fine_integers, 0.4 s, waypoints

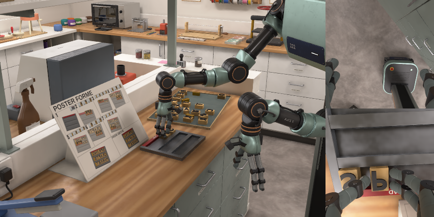R 598 -263 32, 1 2 -100, 72 69 2, 31, tips 0 -24 146, 12 24 147, -12 24 147. L 497 282 107, 0 0 -100, 0 -100 0, 126, tips 0 75 145, 12 -74 147, -12 -74 147. Base. Camera 1085 1268 760, -28 -89 -36, -95 30 0
59815,-26303,3250,-12304,-28901,-329,3076,0,-2419,14565,1152,2370,14691,-1151,2363,14683,49724,28200,10674,31409,-3,-33,12610,0,7514,14544,1152,-7407,14654,-1151,-7407,14654,0,0,0

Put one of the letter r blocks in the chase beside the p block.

59558,-26531,6308,-12299,-28893,-322,3393,0,-2553,14574,1152,2560,14693,-1152,2555,14687,49731,28183,10675,31411,-2,-16,12610,0,7516,14544,1152,-7410,14652,-1151,-7410,14652,-3,-4,-5
